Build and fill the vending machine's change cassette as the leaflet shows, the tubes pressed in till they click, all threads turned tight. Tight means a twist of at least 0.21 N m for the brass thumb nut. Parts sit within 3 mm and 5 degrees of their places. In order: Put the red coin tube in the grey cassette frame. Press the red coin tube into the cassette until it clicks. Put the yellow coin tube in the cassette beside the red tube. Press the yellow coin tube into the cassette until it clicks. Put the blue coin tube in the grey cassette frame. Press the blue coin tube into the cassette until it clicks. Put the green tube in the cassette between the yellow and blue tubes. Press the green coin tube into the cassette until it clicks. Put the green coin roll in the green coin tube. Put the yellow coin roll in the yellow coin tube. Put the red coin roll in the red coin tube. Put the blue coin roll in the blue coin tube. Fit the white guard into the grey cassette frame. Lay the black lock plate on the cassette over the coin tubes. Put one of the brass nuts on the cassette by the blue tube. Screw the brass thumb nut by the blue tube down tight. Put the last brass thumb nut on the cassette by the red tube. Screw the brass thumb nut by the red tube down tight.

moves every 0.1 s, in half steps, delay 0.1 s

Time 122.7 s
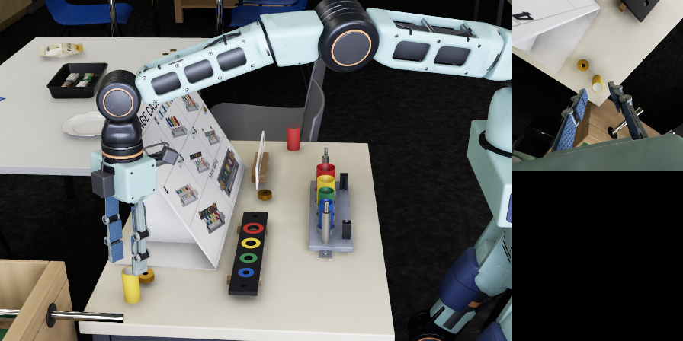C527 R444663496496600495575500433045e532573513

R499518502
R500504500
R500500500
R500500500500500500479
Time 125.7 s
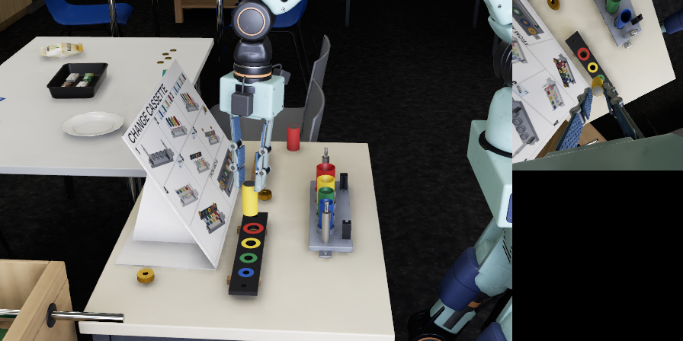C527 R498641527496600493593501463027e569518527

R575498576501484498500
R570500578501484498500
R569500580501484498500
R567498579501482498500
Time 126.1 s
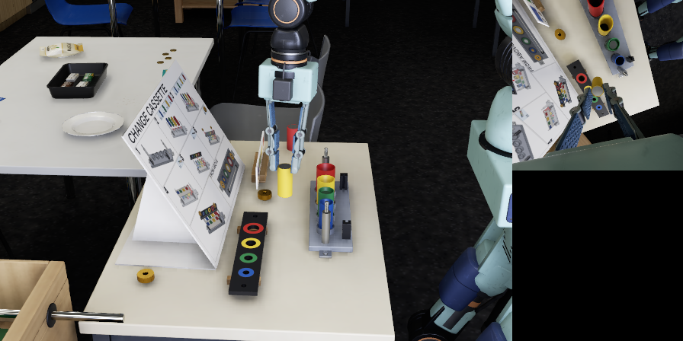C527 R514641544497600493597501475027e578512535

R568498582501482498500
R567502581501482498500
R563506575501480498500
R549512557
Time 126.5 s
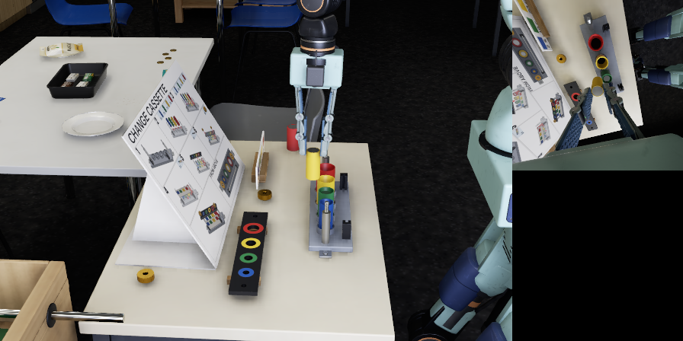C527 R528641562499600492599501488027e585510541

R535516540503496499500e497502507
R517510521
hold
hold
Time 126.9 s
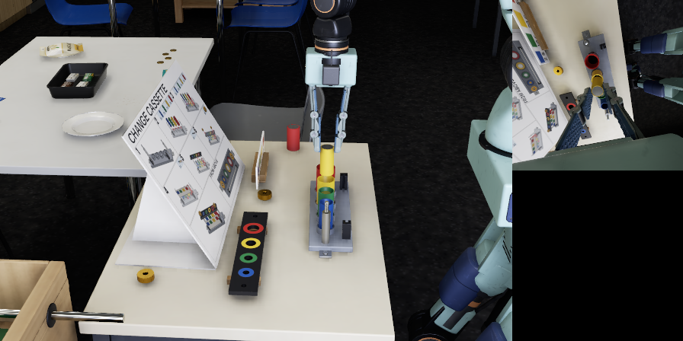C527 R534644569499600493600500492027e586509544

hold
hold
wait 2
R499510497500498500500
R499522497
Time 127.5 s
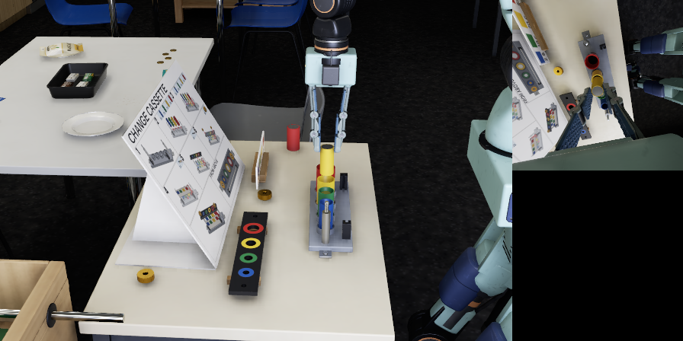C527 R534644569499600494600500492027e586510544

R499528497
R501530498
R500538500
R500544500
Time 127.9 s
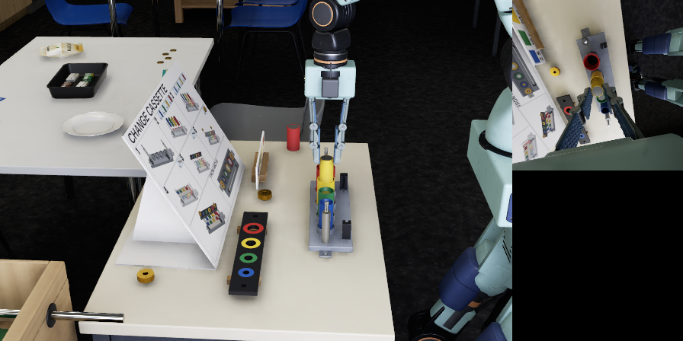C527 R534651569499600493600500493027e582511545

R500542500
R500534500
R502518501
R500504500
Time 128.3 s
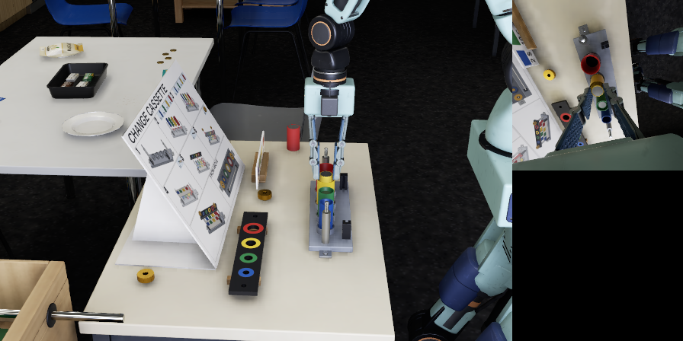C527 R534660569499600493600500493027e575515548

hold
hold
R500500500498500499510
R500500500500500500509
R500500500500500500500
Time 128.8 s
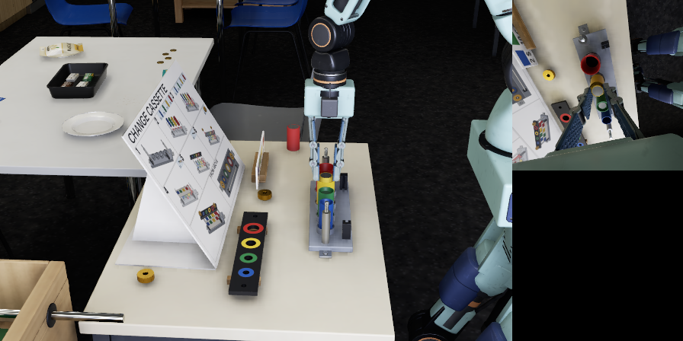C527 R534660569500600493600500493028e574516548

hold
hold
hold
R501484512
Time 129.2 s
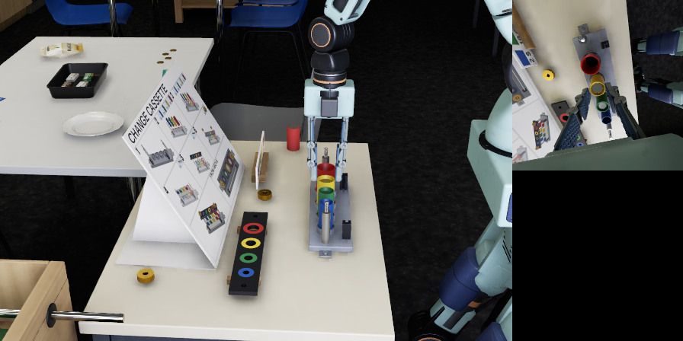C527 R534660569500600493600500493036e574516548

R504470526500500500520
R509476557502500501500
R515492584
R517500598503500499500e491514535
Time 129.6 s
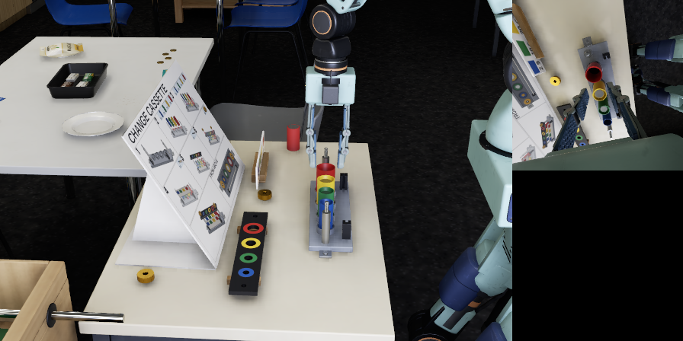C527 R535655577499600494600500493049e577514550

R514500601e486516535
R510500599503500499500
R504500603504500500500
R498500602
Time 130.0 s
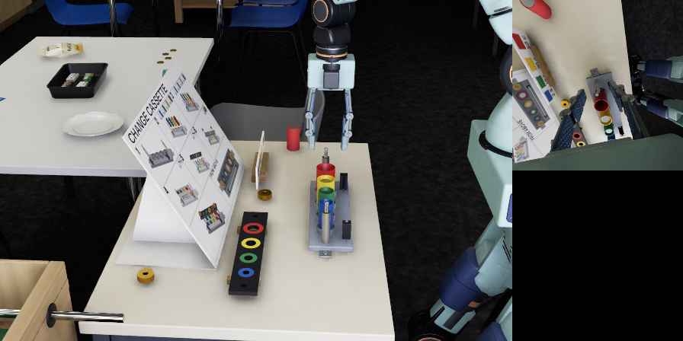C527 R537655596500600495600500493056e574518558

R488500598504502500500
R480500598
R471500597504500500500
R465500596
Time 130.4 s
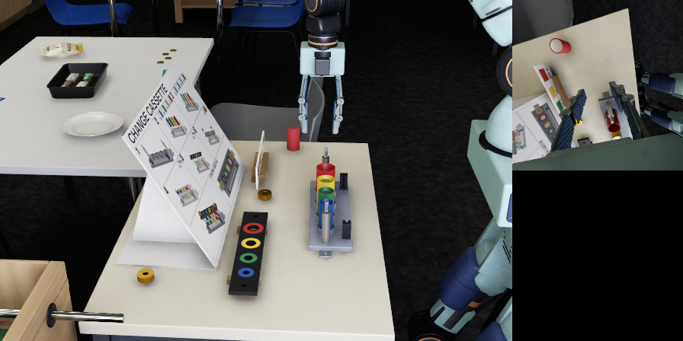C527 R533655621500600497600500492056e570524569

R459502591504500500500e468548541
R459506587e467552538
R461510581504500500500
R469516563
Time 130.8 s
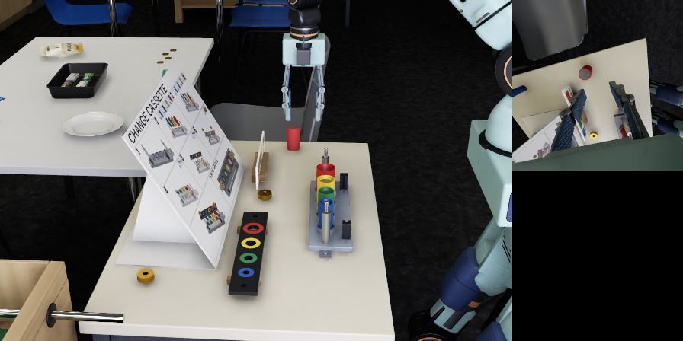C527 R525656640501600499600499492056e564535579

R481522537
R490514517
hold
hold
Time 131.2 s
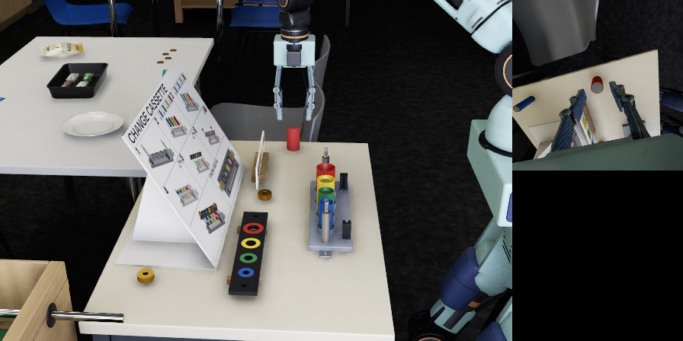C527 R521660648501600499600499492056e560544585

hold
hold
R499516497
R498530495502500501487
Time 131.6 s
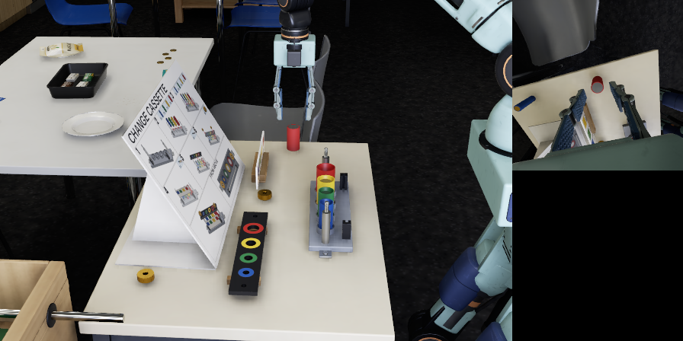C527 R521660648500600500600500492056e560543585

R497536497
R499532497
R500520500
hold
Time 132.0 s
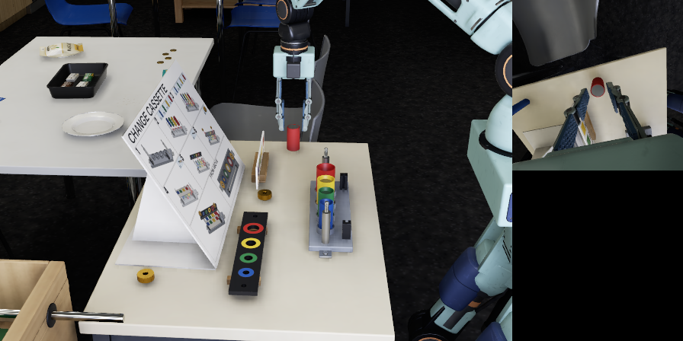C527 R520667647500600500600500492043e559546586

hold
R500500500500500500479
hold
hold
hold
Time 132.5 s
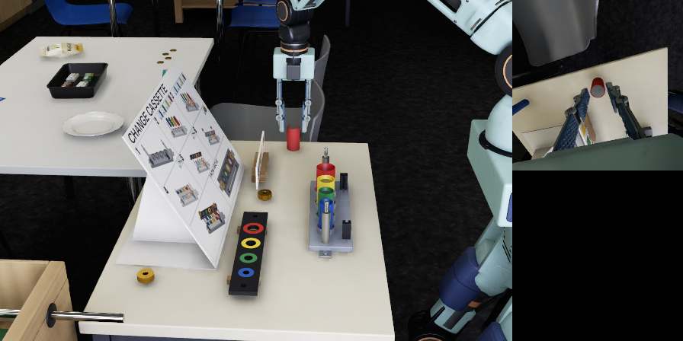C527 R520667647500600500600500492036e559547586

hold
hold
hold
hold
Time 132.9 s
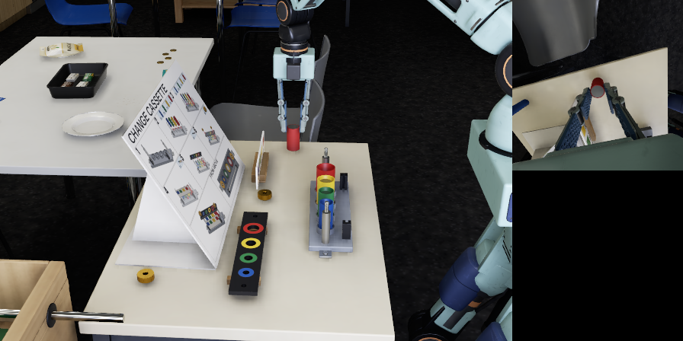C527 R520667647500600500600500492031e559547586

R500476500
R501450498
R501420494
R500406485
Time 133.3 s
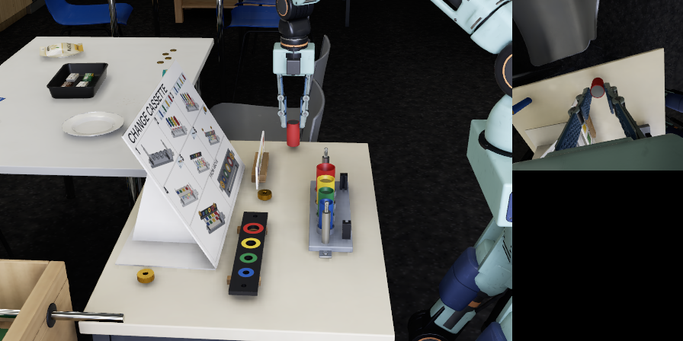C527 R520662647500600500600500492031e560544585

R499406464
R499424438e517446444
R497452415e514448436
R494476401e515454439
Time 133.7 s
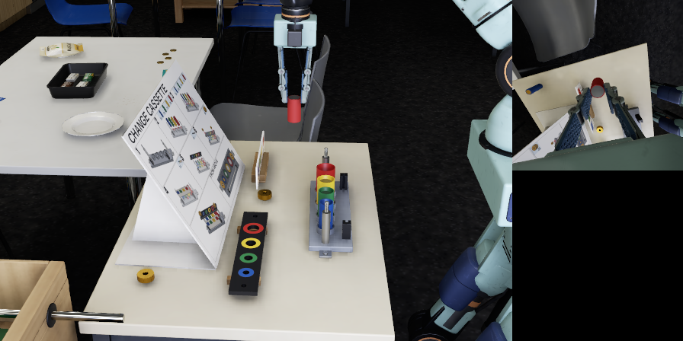C527 R520644639500600501600500492031e565532575

R496492397e516460441
R498498398e516466446
R501498395e518466445
R505496397
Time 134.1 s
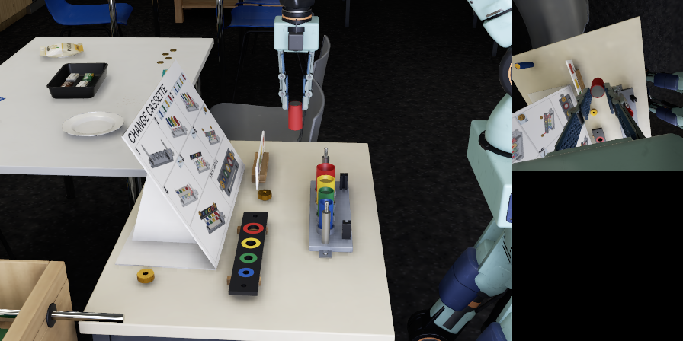C527 R520641617500600501600500492031e569522562

R515498399
R528498400
R545500411
R557502427
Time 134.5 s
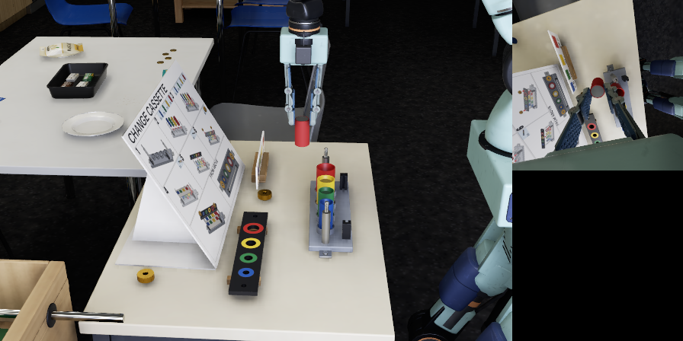C527 R524641595500600501600500492031e576515551

R551510446
R535516466
R516512485498500499500
hold
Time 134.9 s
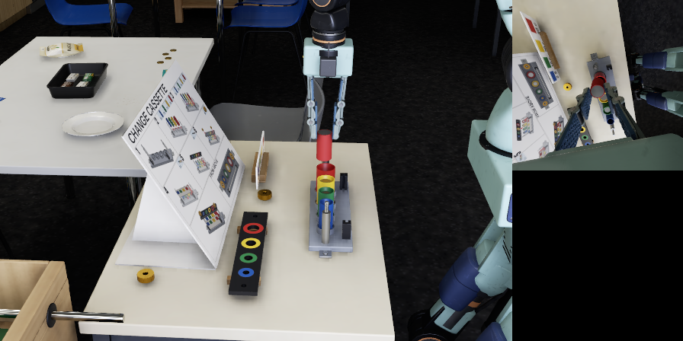C527 R534644583500600501600500493031e584511546

hold
hold
hold
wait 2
R501510498
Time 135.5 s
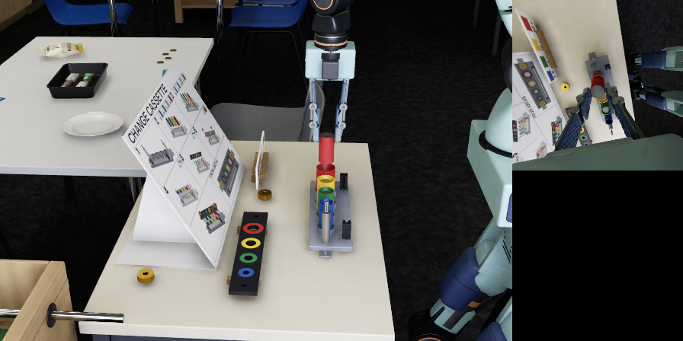C527 R535644583500600500600500492031e584511546

R501520498
R501526498
R500528500
R501538498
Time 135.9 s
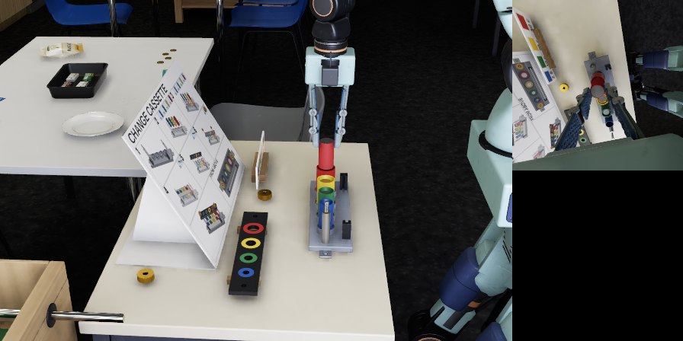C527 R535647582500600500600500492031e581512547

R500544500
R500542500
R500534500
R500518500
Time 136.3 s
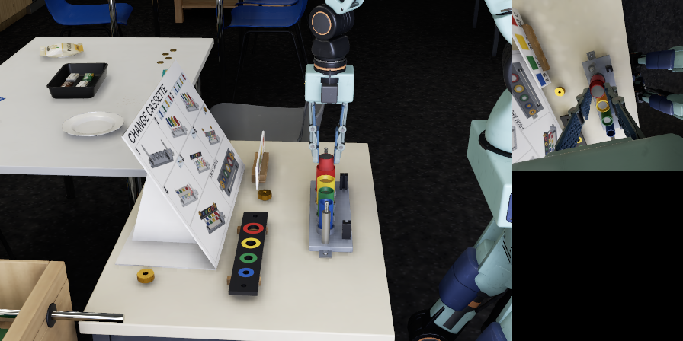C527 R535657582500600500600500492031e575516550

hold
hold
hold
R500500500501500498510
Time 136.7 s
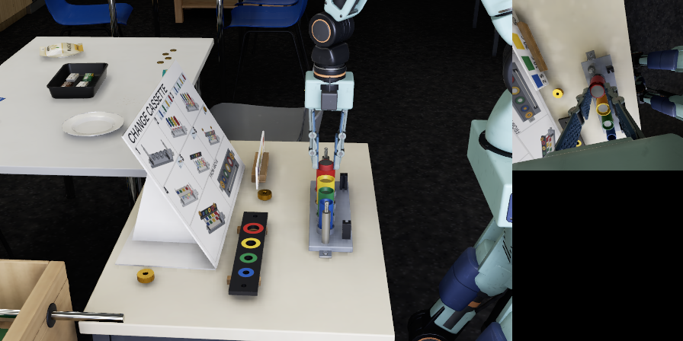C527 R535660582500600500600500492031e573517551

R500500500501500498509
hold
R503500499
hold
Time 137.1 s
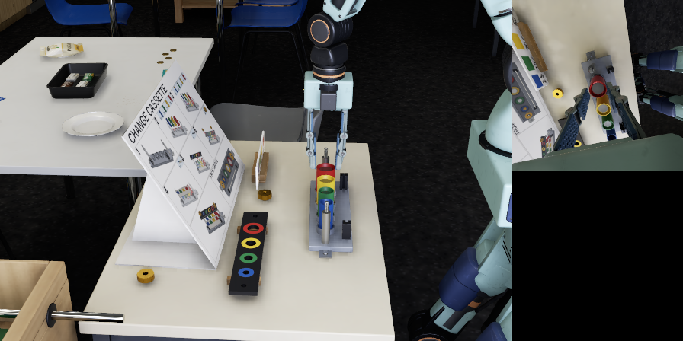C527 R535660582501600501600500492040e573517551

hold
hold
R500484509499504502500
R501470522499508502504
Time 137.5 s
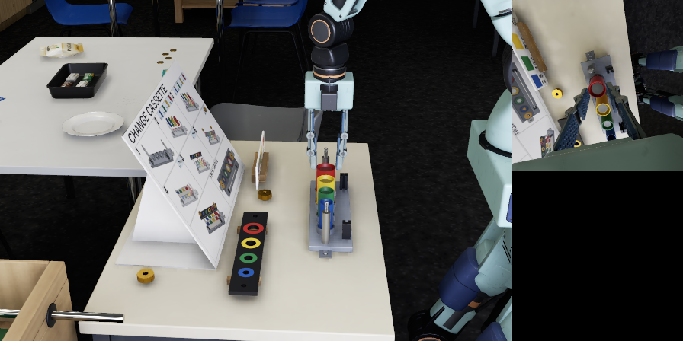C527 R535660582501600501600500492040e573517551

R503476552495518502500e506500516
R504492579493526501500
R503500596490532502500
R501500599490534502500
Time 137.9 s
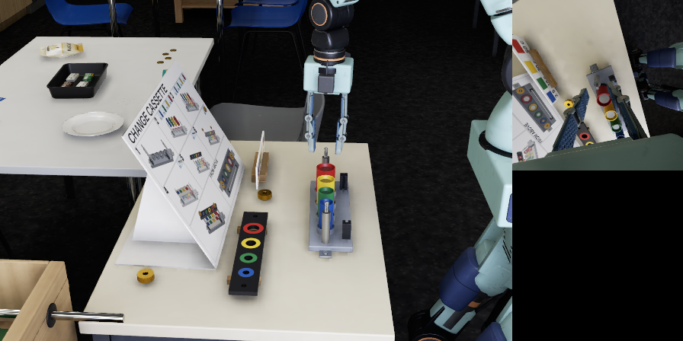C527 R535656595499600497597500477044e574517555

R488500594492534503500
R470500585494534504500
R457500575493534506500
R449500565494534508500
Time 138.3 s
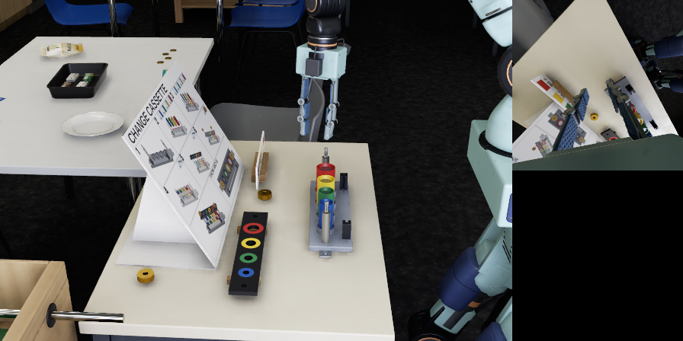C527 R531655615495599491588500453044e570524567

R438500555496532509500
R429500551496532509500e470540524
R419500549496534509500
R413500546496534509500
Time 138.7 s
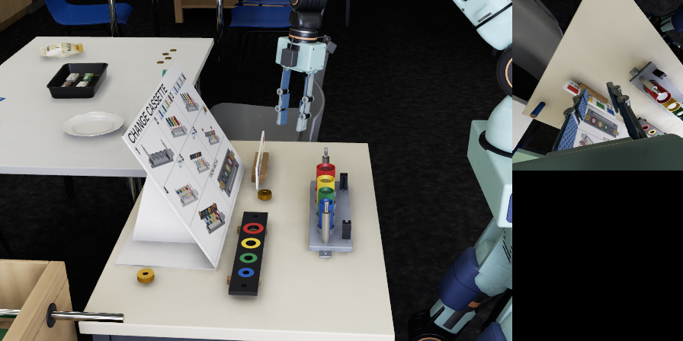C527 R516656627487598488573502432044e564533575

R410500547496534509500
R410500547496534509500
R413500546496534509500
R413500546496534509500
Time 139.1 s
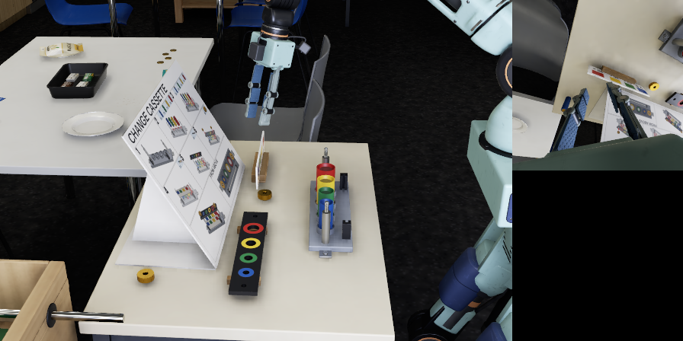C527 R497655636479597489554502416044e557544580

R412500548495534511500
R415500547495534511500
R418502544496532509500
R427508539499530508500
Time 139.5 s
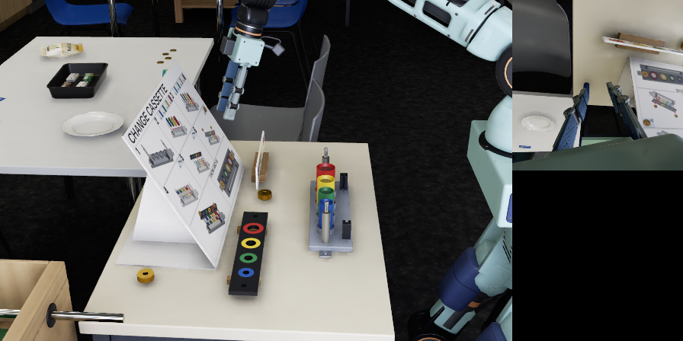C527 R478655646471595491530500405044e551559587

R450520528499520506500
R470526517500510504500
R487518509
R495506502501500503500
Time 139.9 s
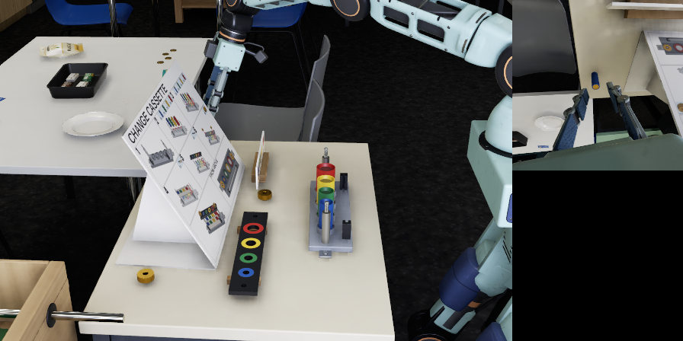C527 R468660651467594494518500402044e549574591

hold
hold
hold
hold
R493514501
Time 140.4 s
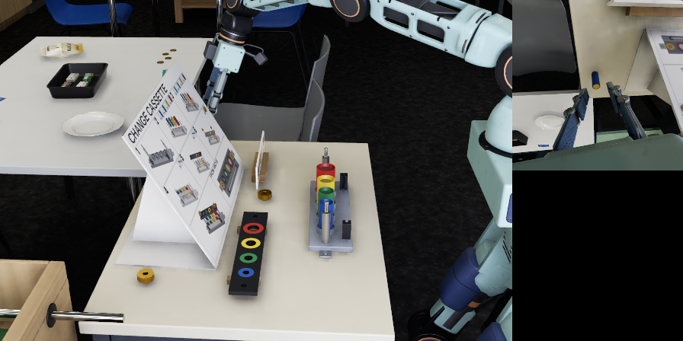C527 R468660651466594494518500402044e549575592

R488528503500500500487
R489538504
R494532504
R497520501
